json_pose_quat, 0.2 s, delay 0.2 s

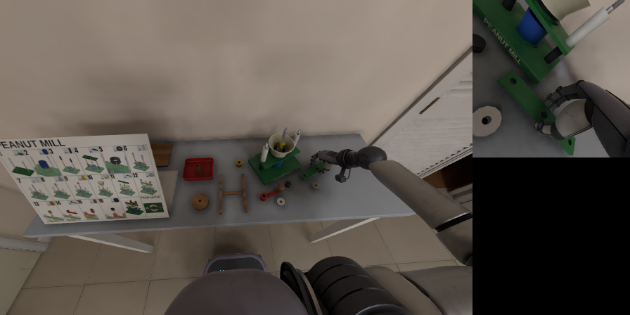R 447 -361 25, 0 0 -100, 90 43 0, 23, tips 13 20 104, 20 56 105, 6 56 105, -8 34 51. Base. Head -4 54. Camera 124 -8 574, 59 -4 -81, -7 -100 0
{"arm": {"position": [0.447, -0.361, 0.025], "rotation": [0.001, -0.535, -0.845, 0.000], "gripper": 0.023, "thumb": [0.013, 0.020, 0.104], "index": [0.020, 0.056, 0.105], "middle": [0.006, 0.056, 0.105], "ring": [-0.008, 0.034, 0.051]}, "base": [0.000, 0.000, 0.000], "head": [-0.066, 0.942]}

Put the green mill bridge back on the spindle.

{"arm": {"position": [0.456, -0.327, 0.124], "rotation": [0.002, -0.539, -0.842, 0.000], "gripper": 0.008, "thumb": [0.014, 0.037, 0.100], "index": [0.019, 0.049, 0.103], "middle": [0.005, 0.049, 0.102], "ring": [-0.008, 0.034, 0.049]}}
